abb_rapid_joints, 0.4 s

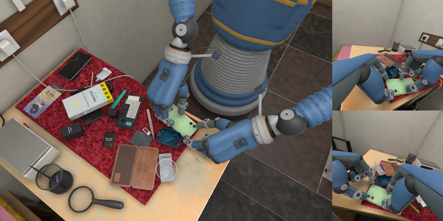R joints 123 1 30 88 -99 -25 112, 811 -1 806, 3 25 -97, 99 -17 -2, 17, tips 26 44 198, 28 105 200, 11 70 120, -18 65 107. L joints 102 34 50 78 -4 -15 -17, 825 95 798, -13 -70 -71, -99 17 1, 26, tips 27 -40 198, 27 -113 200, 11 -72 103, -19 -68 91. Torso joints 131. Camera 1147 191 1561, -39 -27 -88, -55 83 -1
T_ROB_R: MoveAbsJ [123.2,0.9,30.2,88.0,-98.6,-24.6,112.3], vmax, fine, tool0;
T_ROB_R: g_MoveTo 17.1;
T_ROB_R: Set_thumb [26.3,44.1,197.8];
T_ROB_R: Set_index [28.3,104.6,200.1];
T_ROB_R: Set_middle [10.8,69.7,119.7];
T_ROB_R: Set_ring [-18.2,64.8,106.7];
T_ROB_L: MoveAbsJ [101.6,33.9,50.1,78.4,-4.3,-15.0,-17.5], vmax, fine, tool0;
T_ROB_L: g_MoveTo 25.9;
T_ROB_L: Set_thumb [27.2,-40.2,197.6];
T_ROB_L: Set_index [27.4,-112.5,199.6];
T_ROB_L: Set_middle [11.3,-71.5,103.3];
T_ROB_L: Set_ring [-18.6,-68.2,91.4];
Set_torso [131.3];

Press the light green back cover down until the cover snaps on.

T_ROB_R: MoveAbsJ [122.1,0.7,29.9,87.7,-99.2,-24.4,113.0], vmax, fine, tool0;
T_ROB_R: g_MoveTo 18.2;
T_ROB_R: Set_thumb [26.4,44.1,197.9];
T_ROB_R: Set_index [27.3,106.7,200.0];
T_ROB_R: Set_middle [10.5,69.7,120.1];
T_ROB_R: Set_ring [-18.2,64.4,106.6];
T_ROB_L: MoveAbsJ [101.4,33.7,50.1,78.0,-4.3,-15.2,-17.5], vmax, fine, tool0;
T_ROB_L: g_MoveTo 11.0;
T_ROB_L: Set_thumb [27.2,-45.2,196.9];
T_ROB_L: Set_index [28.0,-107.8,199.2];
T_ROB_L: Set_middle [11.4,-71.5,103.2];
T_ROB_L: Set_ring [-18.5,-67.6,92.1];
